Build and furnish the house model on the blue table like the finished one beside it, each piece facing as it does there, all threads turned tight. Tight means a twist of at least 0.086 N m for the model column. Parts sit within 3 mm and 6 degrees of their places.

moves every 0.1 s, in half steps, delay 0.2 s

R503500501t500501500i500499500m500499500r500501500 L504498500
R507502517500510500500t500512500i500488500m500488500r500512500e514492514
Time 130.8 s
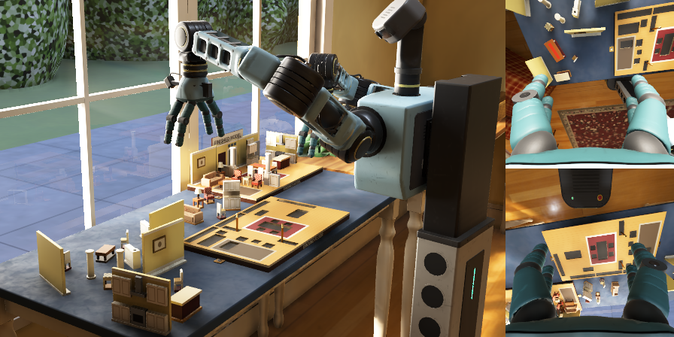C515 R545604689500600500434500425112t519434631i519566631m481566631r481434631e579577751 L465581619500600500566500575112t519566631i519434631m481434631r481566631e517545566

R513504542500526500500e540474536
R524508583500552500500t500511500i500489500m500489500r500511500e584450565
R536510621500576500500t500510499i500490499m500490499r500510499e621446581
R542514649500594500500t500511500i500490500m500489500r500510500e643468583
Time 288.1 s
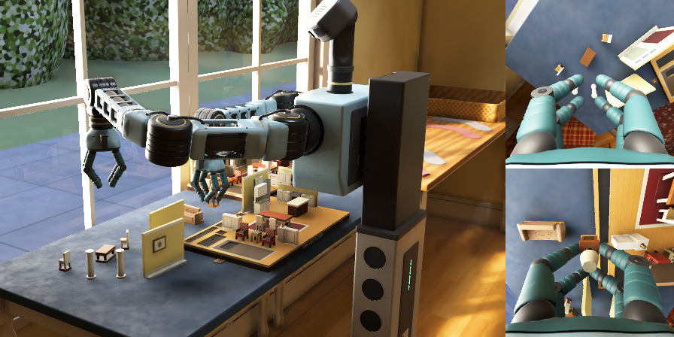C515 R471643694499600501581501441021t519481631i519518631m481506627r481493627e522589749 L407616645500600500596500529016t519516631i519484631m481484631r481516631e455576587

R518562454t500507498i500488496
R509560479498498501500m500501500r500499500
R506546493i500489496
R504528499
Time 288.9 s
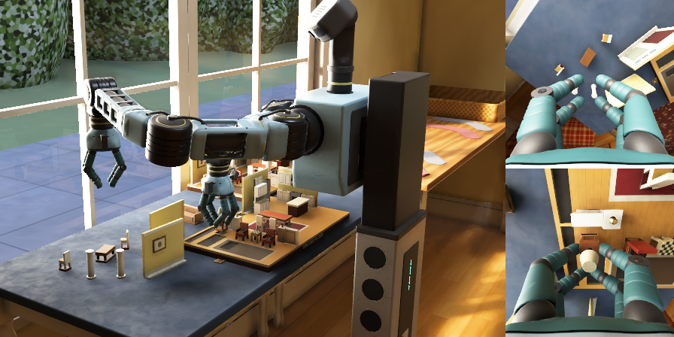C515 R476655680500600500584500445021t519481631i519518631m481507628r481491628e520594742 L407616645500600500596500529016t519516631i519484631m481484631r481516631e454576587

hold
hold
hold
R502500499
R502502499
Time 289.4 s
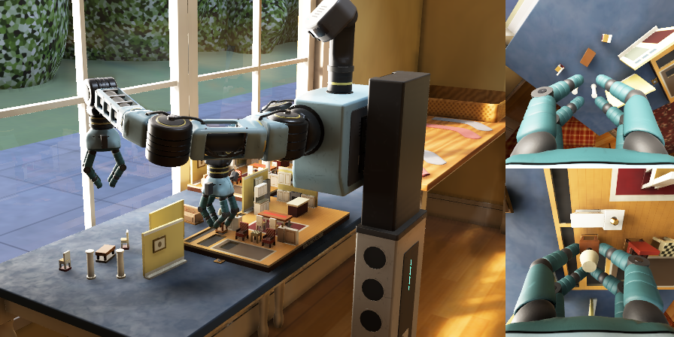C515 R476656680500600500584500445021t519481631i519518631m481507628r481491628e520595742 L407616645500600500596500529016t519516631i519484631m481484631r481516631e454576587

R504506499
R504506499
R504508500
R503506501
hold
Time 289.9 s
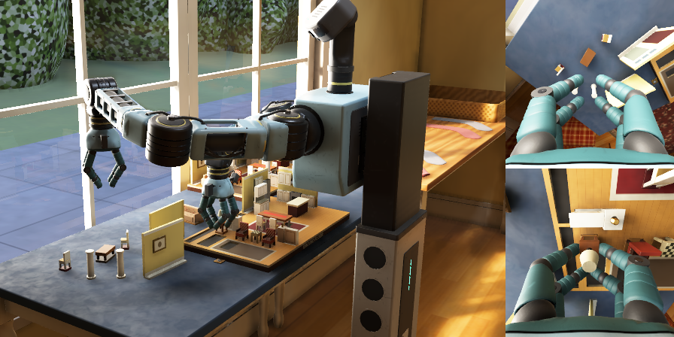C515 R476657680500600500584500445021t519481631i519518631m481507628r481491628e520595742 L407616645500600500596500529016t519516631i519484631m481484631r481516631e454576587

hold
hold
R502504499
R502506499t500506498i500490497
R503506501t500502499i500497499
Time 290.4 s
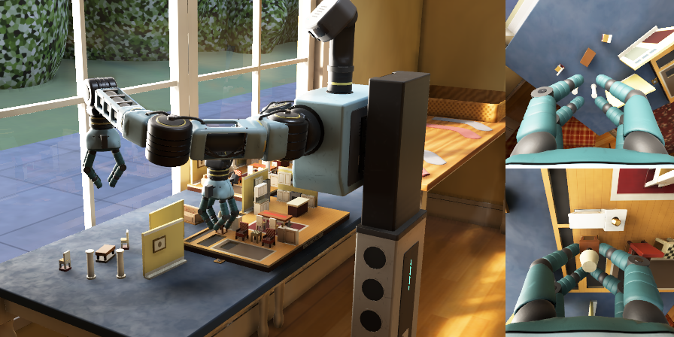C515 R476657680500600500584500445021t519481631i519518631m481507628r481491628e520595742 L407616645500600500596500529016t519516631i519484631m481484631r481516631e454576587

Rt500499500i500501500m500501500r500499500
Rt500497500i500503500m500503500r500497500
Rt500495500i500505500m500506500r500494500
Rt500494500i500505500m500512502r500490502
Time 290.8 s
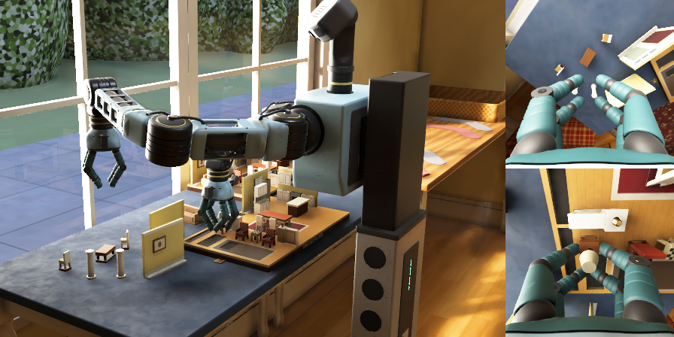C515 R476658680500600500584500445024t519479631i519520631m481508628r481490628e520596742 L407616645500600500596500529016t519516631i519484631m481484631r481516631e454576587

Rt500497500m500512503r500489503
Rt500500501i500502500m500511503r500491503
R502496499t500501500r500494502 L505500502501502502500
R502482499t500501500m500504501r500496501 L510514513501504502500
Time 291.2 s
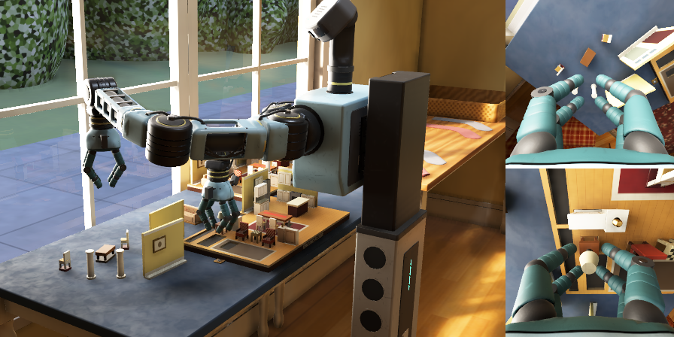C515 R476658680500600500584500445034t519475631i519524632m481519630r481480630e520596742 L407616645500600500596500529016t519516631i519484631m481484631r481516631e454576587

R502462499 L519534527500508500500
R504438500 L530562548500514500500
R506420504m500501500 L540584564500518500500
R512404519500506500500 L543602569500520500500
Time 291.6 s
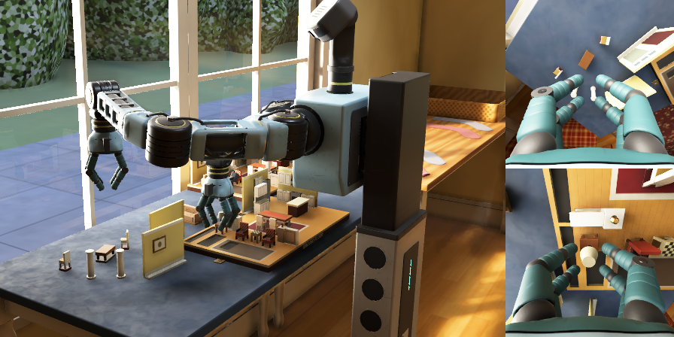C515 R476653679500600500584500445033t519476631i519525632m481523631r481477631e520594742 L409621648500600500597500525016t519516631i519484631m481484631r481516631e454578588

R523400540500512500500 L541610565500520500500
R543408580500522500500 L532608548
R561424614500532500500t500494500i500505499m500506500r500494500 L523596530503510501500
R574442641499538498500t500488500i500512499m500513500r500487500 L512574514503504501500
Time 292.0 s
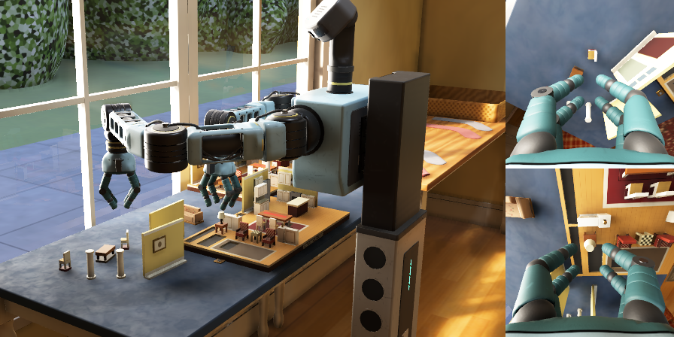C515 R478638685499600500581501441033t519476631i519525632m481524631r481477631e522587748 L415638659500600499599500514016t519516631i519484631m481484631r481516631e452583592

R582458652499542498500i500511500 L507554506e500510504
R584468656501544497500 L503530501
R585472658501546497500t500497500i500504500 L502514499
R585472658501546497500
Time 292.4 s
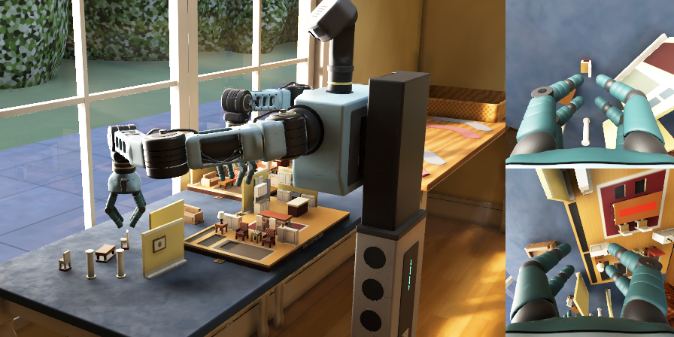C515 R490629709498600499565500424054t519465631i519535631m481535631r481465631e539584768 L416649661500600500599500513016t519516631i519484631m481484631r481516631e452586593

R585472658501546497500
R585472658501544497500
R585474660501544497500
R585474660501546497500
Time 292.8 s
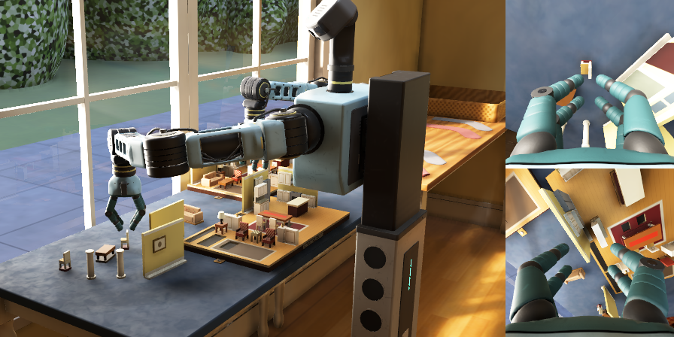C515 R503625735499600499544500410057t519464631i519536631m481536631r481464631e564583781 L416650661500600500599500513016t519516631i519484631m481484631r481516631e452586593

R585474658501546497500
R584472656501544497500
R580474651501544497500
R574476636501540497500
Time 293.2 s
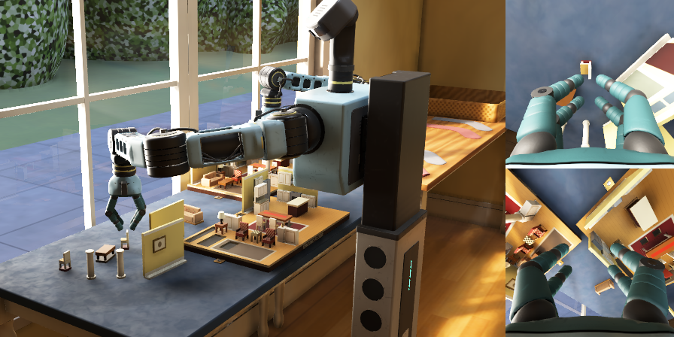C515 R517620761499600499519499402057t519464631i519537631m481536631r481464631e589581783 L416650661500600500599500513016t519516631i519484631m481484631r481516631e452586593

R564480617502534499500
R548484588502526499500
R536490563502518499500
R521494537
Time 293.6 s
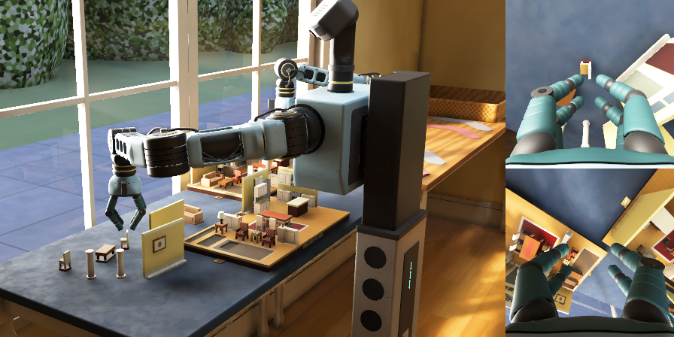C515 R527617781499600499499499400057t519464631i519537631m481536631r481464631e602579780 L416650661500600500599500513016t519516631i519484631m481484631r481516631e452586593

hold
R504498505502502499500
hold
hold
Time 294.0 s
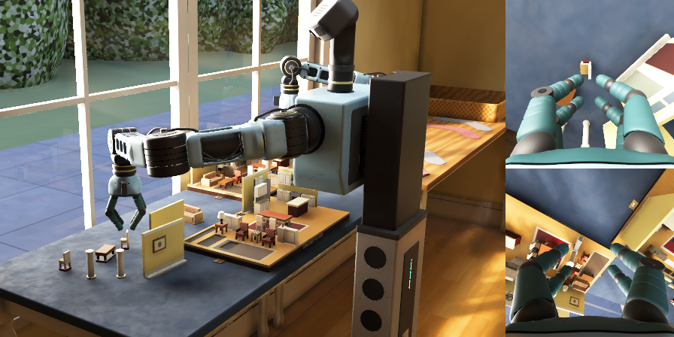C515 R530616786500600499495499400057t519464631i519537631m481536631r481464631e604579779 L416650661500600500599500513016t519516631i519484631m481484631r481516631e452586593

hold
hold
hold
L501500497
R500498496
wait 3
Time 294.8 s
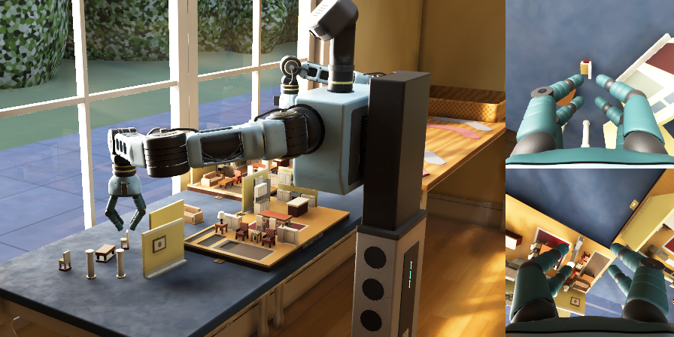C515 R530616786500600500495500400057t519464631i519537631m481536631r481464631e604579780 L416650661500600500599500513016t519516631i519484631m481484631r481516631e452586593

R502500499
hold
L501508497
L501526497
L501540497
L502544499500502500500
L502534499
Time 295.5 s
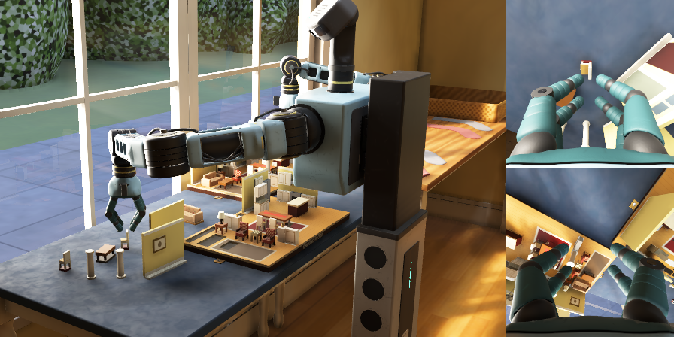C515 R530616786500600500495500400057t519464631i519537631m481536631r481464631e604579780 L416652661500600500599500513016t519516631i519484631m481484631r481516631e452587594

L502520499
hold
hold
Lt500495500i500505500m500505500r500495500
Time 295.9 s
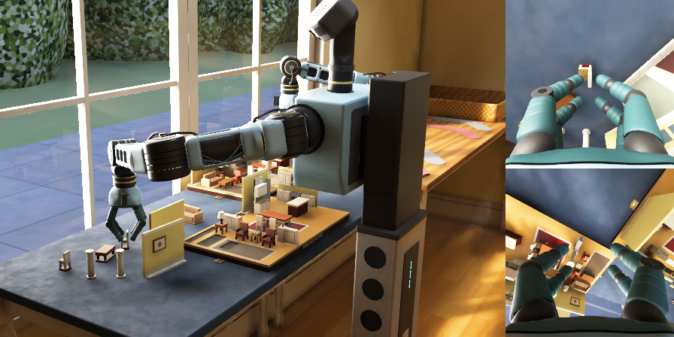C515 R530616786500600500495500400057t519464631i519537631m481536631r481464631e604579780 L416658661500600500599500512016t519516631i519484631m481484631r481516631e452588594

hold
Li500505500
Lt500495500i500505500m500505500r500495500
Lt500495500i500505500m500505500r500495500
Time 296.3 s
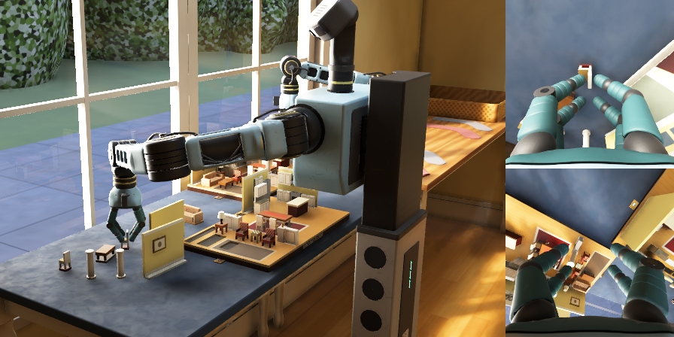C515 R530616786500600500495500400057t519464631i519537631m481536631r481464631e604579780 L416658661500600500599500512008t519512631i519488631m481488631r481512631e452588594

Lt500495500i500505500
Lt499500500i500501500m500505500r500495500
L501500497t500498499i500504498m500502499r500498499
Lt500494497i500510495m500507496r500493496
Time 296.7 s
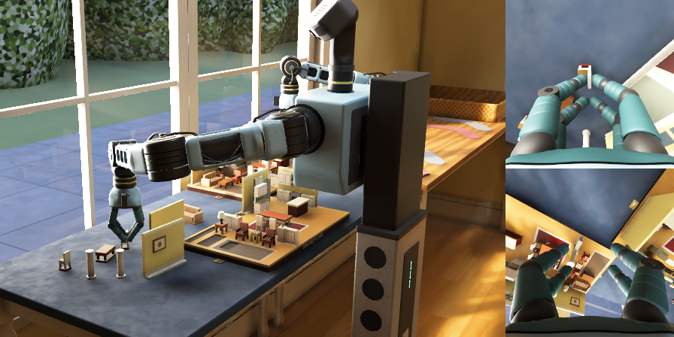C515 R530616786500600500495500400057t519464631i519537631m481536631r481464631e604579780 L416658661500600500599500512003t519509632i519490632m481492631r481507631e452588594

Lt500489495i500515492m500513493r500487493
Lt500488495i500517492m500514493r500486493
hold
Lr500487493
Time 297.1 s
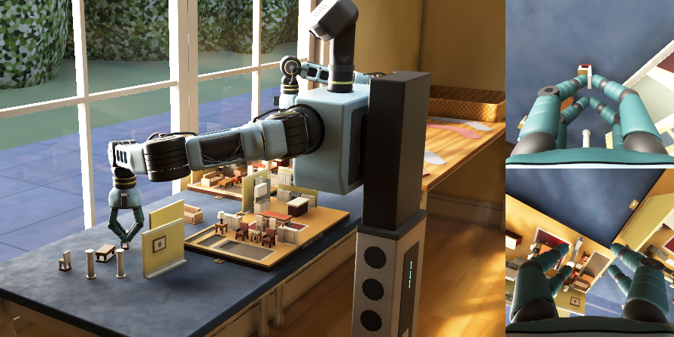C515 R530616786500600500495500400057t519464631i519537631m481536631r481464631e604579780 L416658661500600500599500512000t519508631i519492631m481494630r481506630e452588594

Lt500490495
hold
hold
L502480499
L502456499
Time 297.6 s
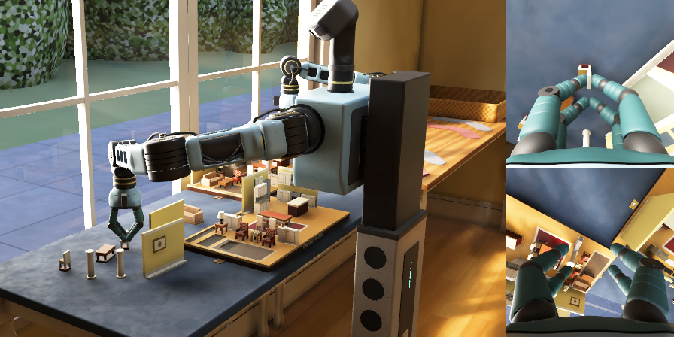C515 R530616786500600500495500400057t519464631i519537631m481536631r481464631e604579780 L416658661500600500599500512000t519507631i519492631m481494630r481505630e452588594

L504416500500498500500
L510388503
L528368510500494500500
L551366519500488500500
